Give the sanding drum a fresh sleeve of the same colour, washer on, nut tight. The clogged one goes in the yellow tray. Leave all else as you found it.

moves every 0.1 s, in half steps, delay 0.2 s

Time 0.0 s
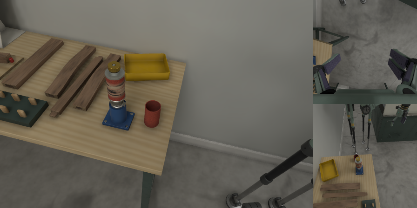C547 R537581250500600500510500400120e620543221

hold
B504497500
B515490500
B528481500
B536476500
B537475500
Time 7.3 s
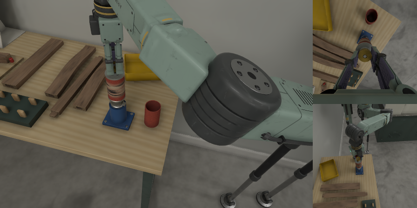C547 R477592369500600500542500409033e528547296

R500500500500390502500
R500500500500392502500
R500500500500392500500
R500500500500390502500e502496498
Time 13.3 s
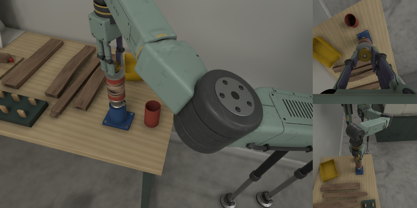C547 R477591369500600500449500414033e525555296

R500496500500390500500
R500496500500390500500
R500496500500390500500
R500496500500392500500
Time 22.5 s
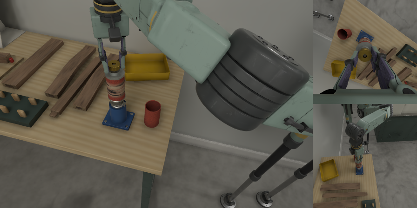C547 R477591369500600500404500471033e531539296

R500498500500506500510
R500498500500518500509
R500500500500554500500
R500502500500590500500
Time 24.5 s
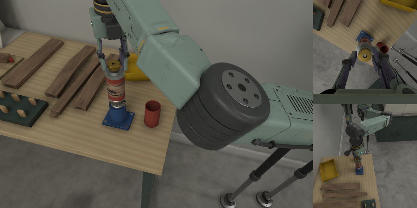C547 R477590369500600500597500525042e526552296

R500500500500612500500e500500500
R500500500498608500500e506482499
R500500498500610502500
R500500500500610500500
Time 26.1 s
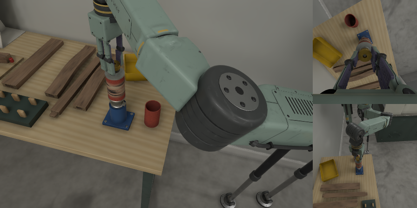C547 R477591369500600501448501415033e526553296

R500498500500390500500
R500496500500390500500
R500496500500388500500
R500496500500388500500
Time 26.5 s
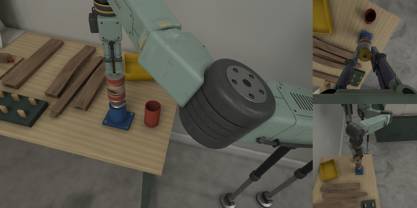C547 R477591369500600500526500403033e527550296

R500496500500392500500
R500496500500390500500
R500496500500392500500
R500496500500392500500
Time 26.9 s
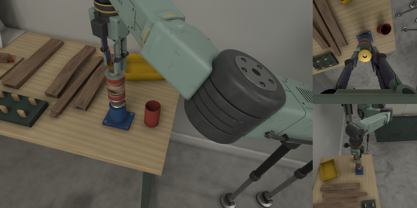C547 R477590369500600500589500455033e528546296

R500496500500390500500
R500496500502392500500
R500496500502390500500e502494500
R500496500500390500500
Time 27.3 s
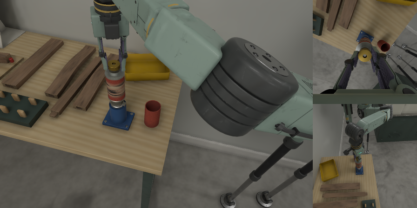C547 R477590369500600500594500534033e529542296

R500496500500390500500e498502502
R500496500502390500500e497508496
R500496500502390500500
R500496500500392500500e502496502
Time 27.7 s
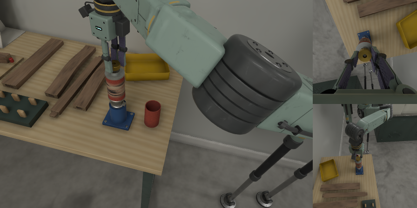C547 R477590369500600500538500593033e530541296

R500496500500390500500e498504500
R500496500502388500500
R500496500500392500500e502496500
R500496500500392500500e500502500
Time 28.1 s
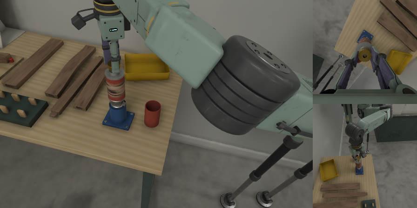C547 R477590369500600500448500586033e530541296

R500496500500390500500
R500496500500388500500
R500496500500392500500
R500496500500400500500
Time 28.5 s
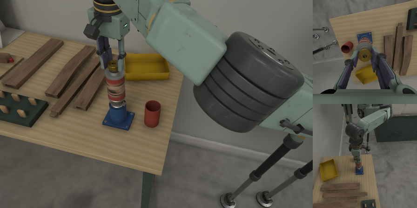C547 R477590369500600500402500520033e531539297

R500496500500436500500
R500496500500476500500
hold
hold
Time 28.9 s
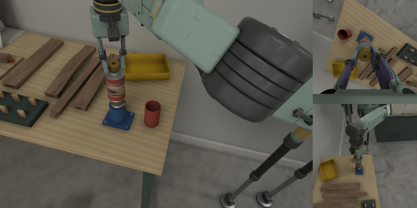C547 R477590369500600500404500472033e532536297

R500496500500506500510
R500498500500520500509
R500500500500554500500
R500504500500590500500
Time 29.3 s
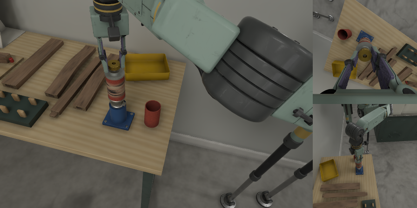C547 R477590369500600500403500475036e532536297

R500502500500606500500
R500500500500608500500
R500500500500610500500
R500500500500610500500
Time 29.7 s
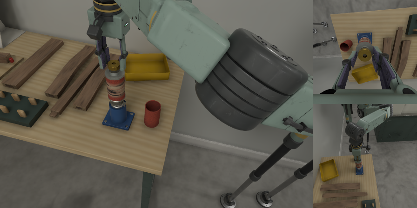C547 R477590369500600500408500540042e530540297

R500502500500610500500
R500500500500608502500e491524497
R502500500500608502500
R500500498498608500500
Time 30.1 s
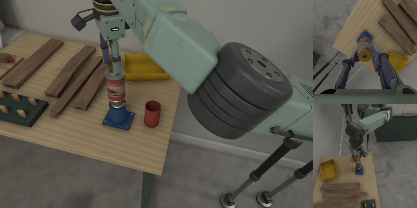C547 R477590369500600501477500597042e528545296

R500500500498608500500
R500502502500610500500
R500502500500610500500
R500500500500610500500
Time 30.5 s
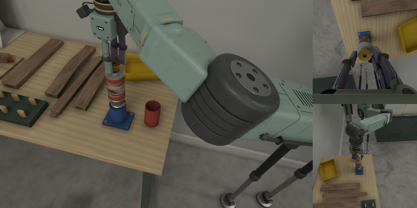C547 R477590369500600500555500584042e527549296

R500500500500608500500
R500500500500610500500
R500500500500610500500e500504498
R500500500500610500500e502492500
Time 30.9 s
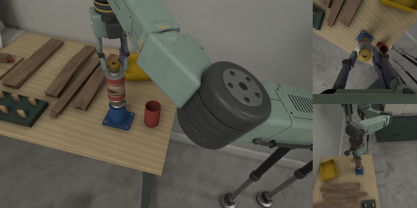C547 R477590369500600500597500526042e526551296

R500500500500610500500
R500500500500610500500
R500500500500608500500
R500500500500610500500e504490499
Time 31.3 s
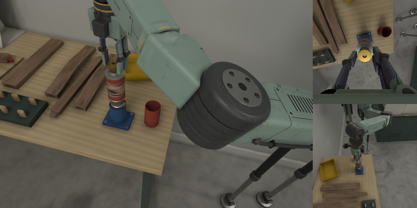C547 R477590369500600500579500439042e526552296

R500500500500610500500
R498500498500610502500
R500502500500608500500
R500500500500610500500
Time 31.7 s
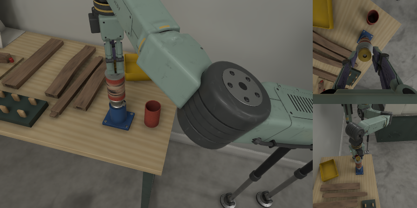C547 R477590369500600500519500402042e526551296

R500500500500610500500
R500500500500602500460
R500500500500558500460
R500500500500506500460
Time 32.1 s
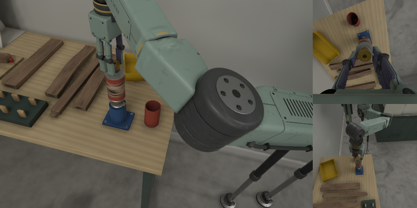C547 R477590369500600500441500419042e525554296

R500500500498452500462
R500498500498414500500
R500498500500400500500
R500496500500398502500
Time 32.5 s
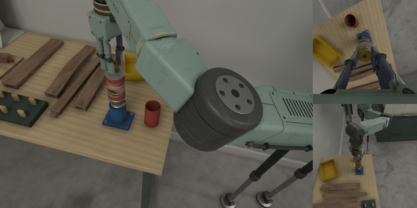C547 R477590369500600500448500415033e525554297

R500496500500400500500
R500494500500396500500
R500494500500398500500
R500494500500398500500
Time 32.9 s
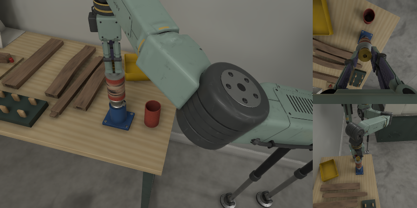C547 R477590369500600500531500405033e526551296

R500492500500400500500
R500492500500396500500
R500492500500398500500
R500492500500400500500
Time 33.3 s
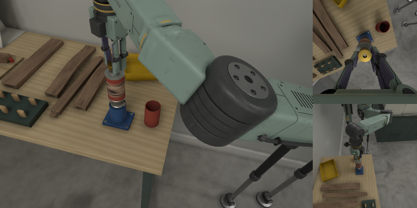C547 R477590369500600500589500454033e527548296

R500492500500398500500
R500494500500398500500
R500494500500398500500
R500494500500398500500
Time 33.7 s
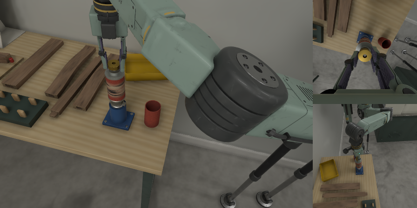C547 R477590369500600500598500518033e528545296

R500494500500398500500
R500496500500398500500e502494502
R500500500500398500500
R500502500500398500500
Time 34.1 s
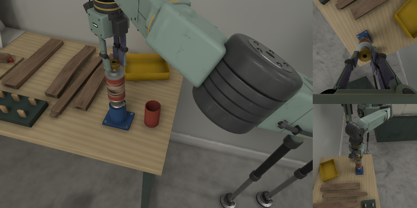C547 R477589369500600500559500581033e530541296

R502500500500398500500e498506498
R502498500500400500500
R500500498500398500500
R500498500500404500500e500496502
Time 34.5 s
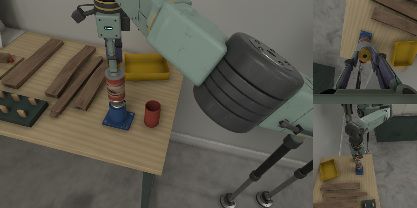C547 R477589369500600500486500599033e530541296

R500498500500440500500
R500502500500478500500
R500500500
hold
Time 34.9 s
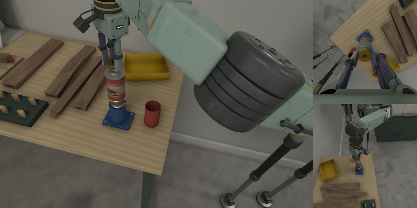C547 R477589369500600500436500577033e530540296

hold
hold
R500490500500496500500
R500482500500490500500
R500476500500488500500
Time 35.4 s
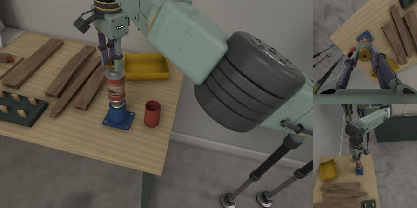C547 R477589369500600500434500576033e530540297

R502472502500490500500
R508470513500500500500
R517472526500510500500
R532484545500522500500
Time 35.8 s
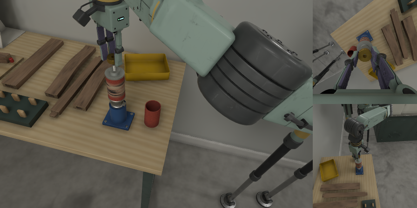C547 R478583370500600500430500572033e531537298

R543498560500532500500
R548514567500538500500
R543526562500538500500
R532540545500536500500
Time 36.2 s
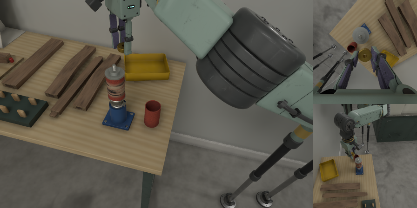C547 R485581380499600500445500583033e531536303

R524552534500536498500
R519564525502536498500
R514570520502536500500
R511578514500536500500
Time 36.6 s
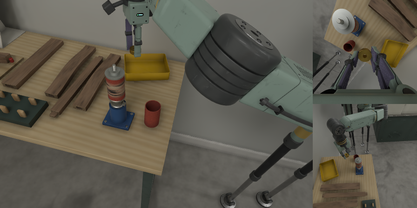C547 R492591389500600499470500595033e528541308

R511584514500536500500
R511586514500536500500
R510586512500536500500
R511584514502536500500
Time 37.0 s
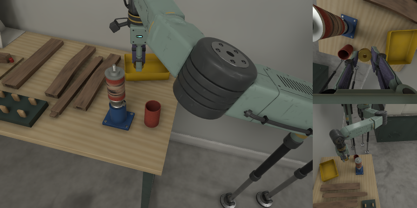C547 R494609393500600500497500600033e525549308

R511586514502538500500
R508582513500538502500
R508584511500534502500
R506584509500522500500e493550507
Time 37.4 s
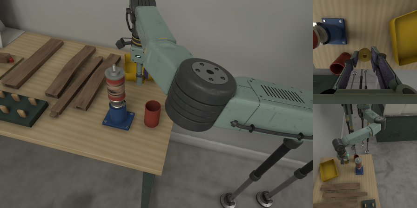C547 R496630396500600500528500596033e522562310

R503578506e495548505
R502560502
R500538500
R500526498
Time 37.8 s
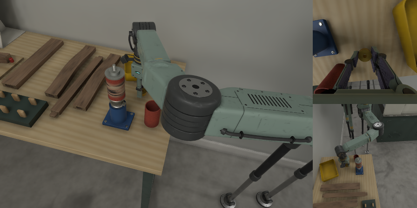C547 R497647398500600500538500593033e520571312

R500520500
R500510500
hold
hold
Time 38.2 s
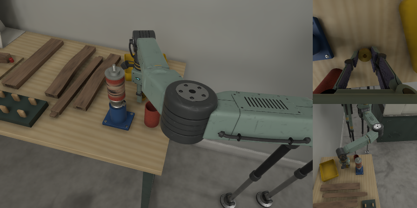C547 R497651397500600500537500593033e520573312

R500502500500500500510
R500500500500500500517
hold
hold
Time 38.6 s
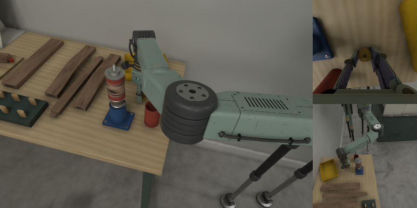C547 R497651398500600500537500593036e520573312

hold
R500496500
R500476500
R500454500502500502500
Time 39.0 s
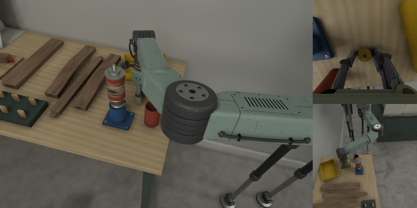C547 R497651398500600500537500593050e520573312

R500434500510500512500
R498424500516500524500
R498418502521500529500
R498416502521500529500
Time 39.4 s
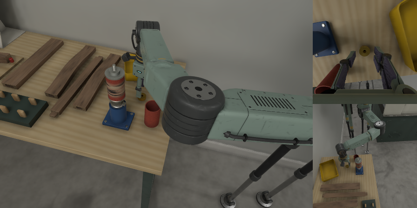C547 R497638398491599507538497593050e521565306

R496416501521500529500
R496416501521500529500
R496414499521500529500
R493414495519500525500
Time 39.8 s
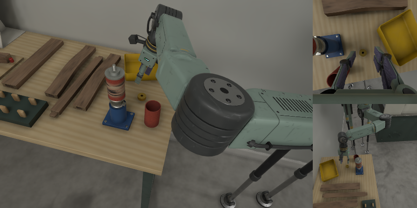C547 R496622398471594520539492592050e524557297

R488408488513500514500
R485402482
R479402471e516478477
R473408462498500498500e507502481
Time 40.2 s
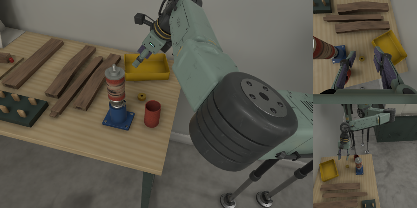C547 R494599395458585531540487591050e530547287

R470440456490500488500e499508496
R468466455482500477500e496498513
R470486456479500471500
R469492453476500470500
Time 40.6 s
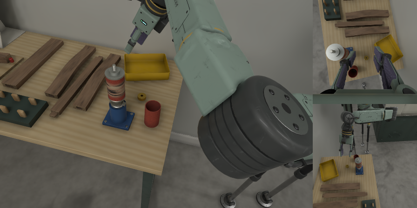C547 R488584386466591525539490591050e531547285

R467498449476500470500
R464502447477500472500
R467508449479500473500
R472514456481500475500e492496538
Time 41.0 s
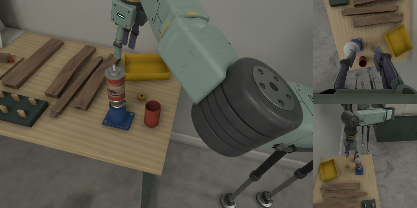C547 R482583377485598511538495592050e530545290

R483532472487500484500e495502519
R492546487493500495493
R497544496
R500532498
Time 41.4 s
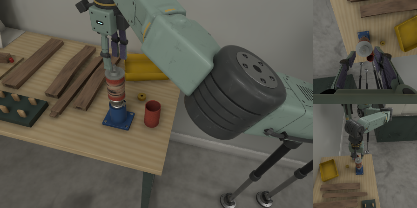C547 R477590369501600500538500592050e527547296

R500516500
hold
hold
R500500500500500500460
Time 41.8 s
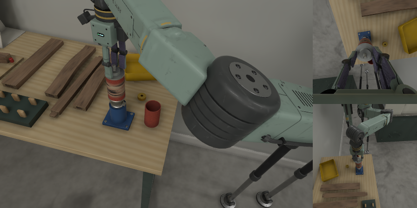C547 R477594369500600500538500593043e527548295

R500500500500500500460
R500500500500500500460
R500500500500500500463
hold
hold
